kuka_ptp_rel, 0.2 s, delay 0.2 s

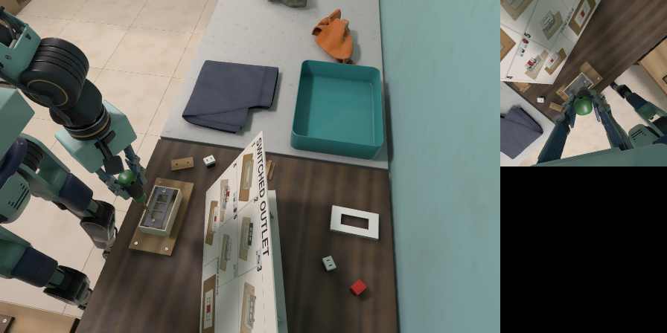R joints 31 20 34 123 -14 41 -139, 424 -4 1042, 1 2 -100, -50 -87 -3, 31. Torso joints 456. Base. Camera 723 -289 1601, -11 54 -83, 98 18 -1

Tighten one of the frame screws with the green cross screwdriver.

PTP_REL {A1 -0.27, A2 0.14, A3 -0.32, A4 0.27, A5 -0.60, A6 -0.52, A7 0.43}
GRIP(20.5)
